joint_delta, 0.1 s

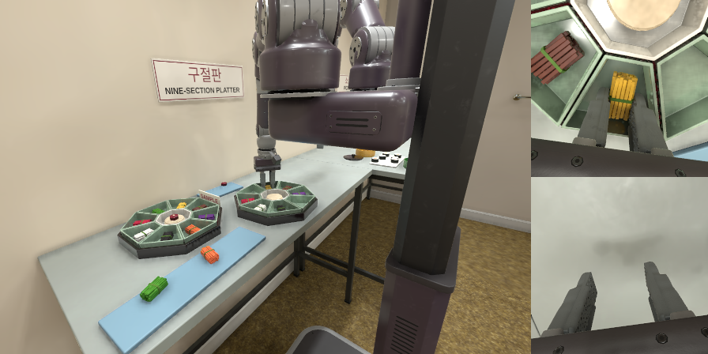R joints 41 40 21 114 -2 5 -46, 302 -401 154, 0 -1 -100, -12 99 -1, 55. L joints -43 73 16 70 -1 21 5, 387 -115 28, 0 0 -100, 62 79 0, 25. Torso joints 903. Base. Camera -167 553 372, 61 -72 -33, -77 -63 -4

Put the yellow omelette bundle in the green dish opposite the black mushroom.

L499501499499500502501507 B500500500
